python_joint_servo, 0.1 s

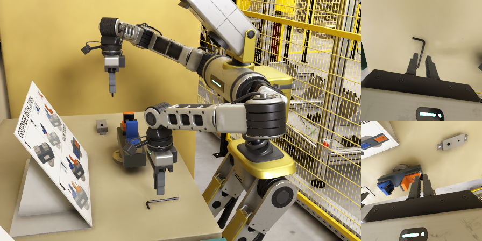R joints 111 39 -87 97 -71 104 -112, 431 -159 207, 0 0 -100, -12 -99 0, 8. L joints 116 62 -121 122 -83 77 55, 367 254 43, 0 0 -100, -2 -100 0, 20. Torso joints 360. Base. Camera 607 1196 611, -28 -89 -36, -96 29 3
right.servo_j([1.940, 0.673, -1.527, 1.689, -1.247, 1.807, -1.957])
right.gripper.move(0.008)
left.servo_j([2.031, 1.076, -2.117, 2.127, -1.456, 1.348, 0.965])
left.gripper.move(0.020)
torso.move(0.360)
base.move(0.000, 0.000, 0.000)

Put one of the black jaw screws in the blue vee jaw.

right.servo_j([1.921, 0.505, -1.493, 1.659, -1.241, 1.787, -2.111])
right.gripper.move(0.000)
left.servo_j([2.030, 1.076, -2.118, 2.128, -1.458, 1.347, 0.964])
